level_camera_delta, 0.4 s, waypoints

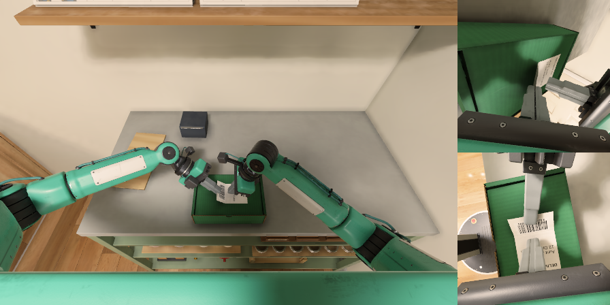R 10 633 335, -38 92 1, 1 -1 100, 0. L -41 637 339, 74 63 -26, 65 -76 0, 0. Base. Head 0 52. Camera 1593, 0 79 62, 100 0 0

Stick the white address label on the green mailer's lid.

R517523499500500500500 L499503500500500503500 B500500500
